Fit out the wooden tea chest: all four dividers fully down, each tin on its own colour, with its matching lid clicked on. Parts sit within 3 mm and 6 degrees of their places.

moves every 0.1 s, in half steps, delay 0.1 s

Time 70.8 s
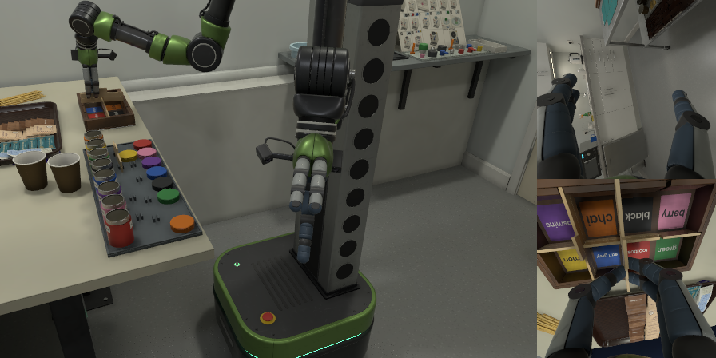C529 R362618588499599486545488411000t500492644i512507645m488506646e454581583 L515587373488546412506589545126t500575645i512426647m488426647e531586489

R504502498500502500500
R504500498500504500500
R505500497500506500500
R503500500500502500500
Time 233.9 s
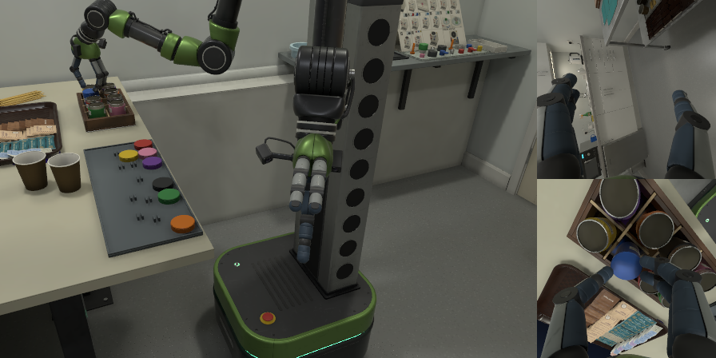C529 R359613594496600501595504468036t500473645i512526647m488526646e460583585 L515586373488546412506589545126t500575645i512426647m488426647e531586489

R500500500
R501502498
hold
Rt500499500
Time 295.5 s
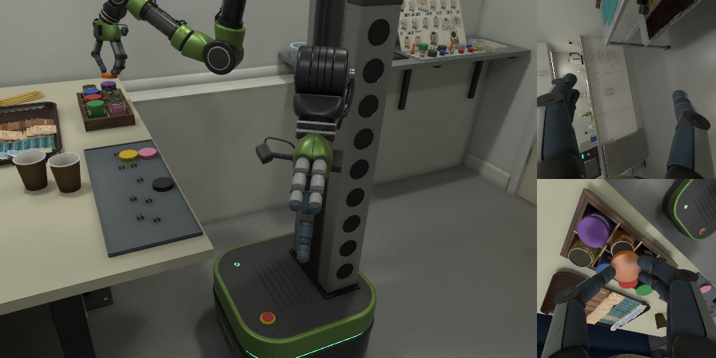C529 R373603603497598482593496462030t500476644i512523647m488523647e466585588 L515586373488546412506589545126t500575645i512426647m488426647e531586489

R503510500
R503502500
hold
hold
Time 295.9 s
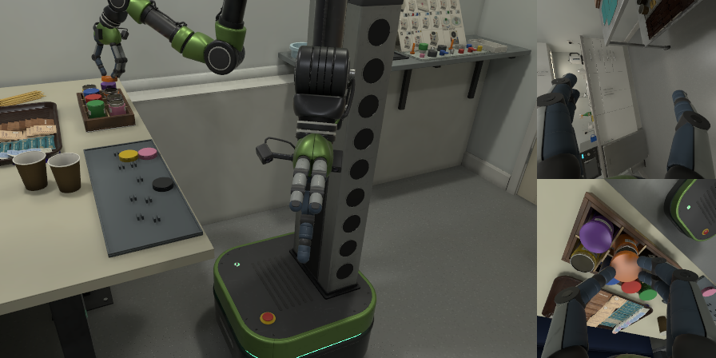C529 R373605603497598483592496462030t500476644i512523647m488523647e467585588 L515587373488546412506589545126t500575645i512426647m488426647e531586489

R503504500
R503508500
R504518501
R503526500
R504526501
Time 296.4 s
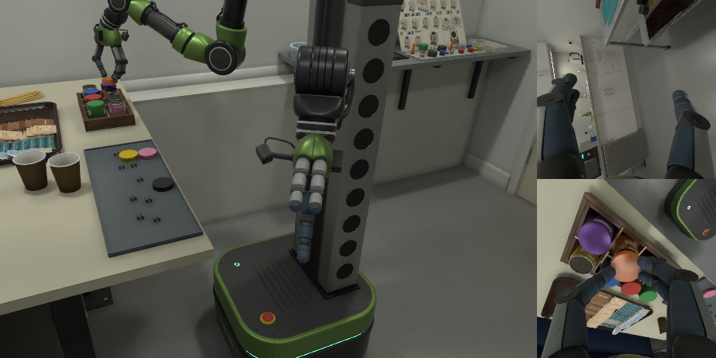C529 R373607603497599483592496462030t500476644i512523647m488523647e468585588 L515586373488546412506589545126t500575645i512426647m488426647e531586489

R503522500
R502514501
R502510501
R501506498
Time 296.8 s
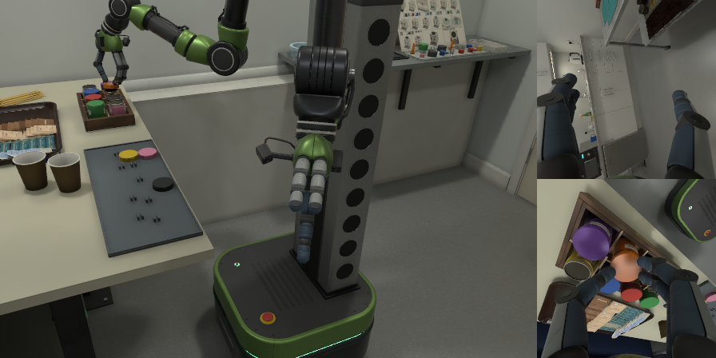C529 R373611603497598483592496462030t500476644i512523647m488523647e470585587 L515586373488546412506589545126t500575645i512426647m488426647e531586489

hold
R501500496
R501500496
R499502494506500499500
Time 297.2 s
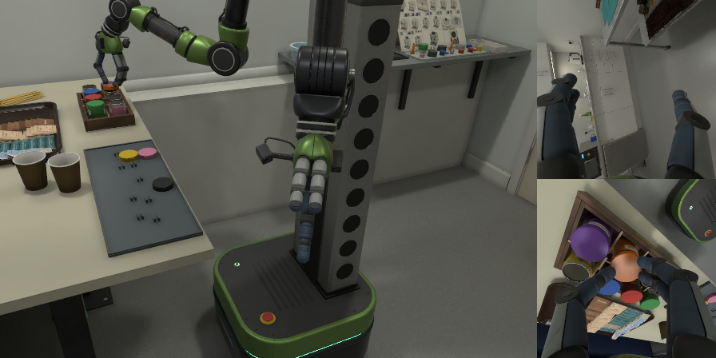C529 R373612603497599483592496462030t500476644i512523647m488523647e470585587 L515586373488546412506589545126t500575645i512426647m488426647e531586489

R501504493512500497500
R501504493518500497500
R501502493520500498500
R501502493518500497500
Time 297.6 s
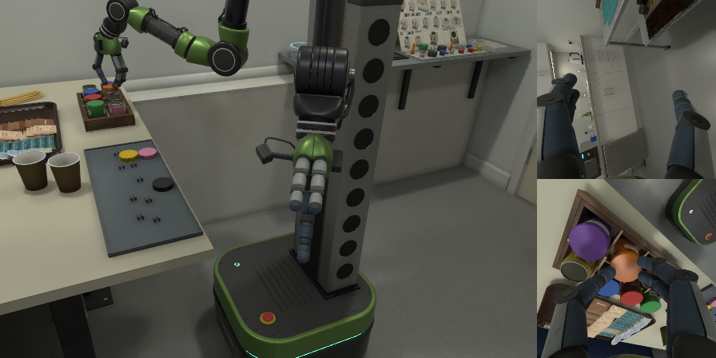C529 R373613602498599489592497462030t500476644i512523647m488523647e470585587 L515586373488546412506589545126t500575645i512426647m488426647e531586489

R501502496517500498500
R500502500512500497500
R500500503
hold
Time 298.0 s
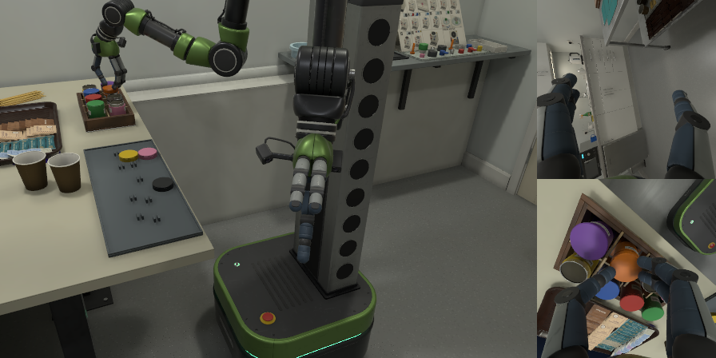C529 R373613601500600499592500462030t500476644i512523647m488523647e470585586 L515587373488546412506589545126t500575645i512426647m488426647e531586489

hold
hold
R502506501t500524490i500480493
R502514501
R502522501
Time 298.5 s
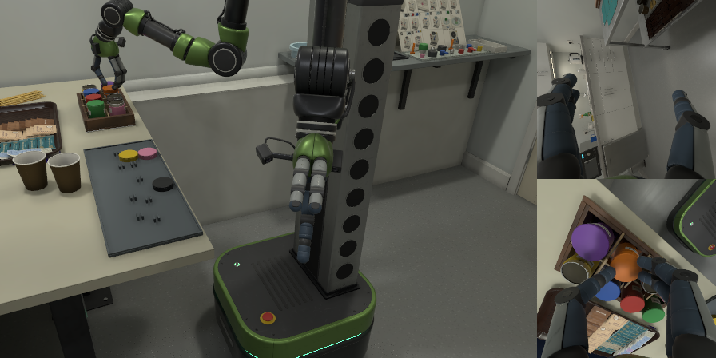C529 R372613601500600500592500462030t500476644i512523647m488523647e470585586 L515586373488546412506589545126t500575645i512426647m488426647e531586489

R502524501
R502532501
R502536501
R502538501
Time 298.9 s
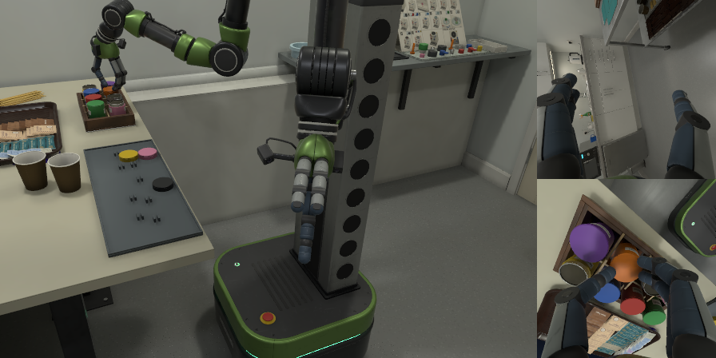C529 R372615602500600500592501462030t500477644i512523647m488524646e470585586 L516587372488546412506589545126t500575645i512426647m488426647e531586489

R502534501
R502524501
R502512501
R502506501
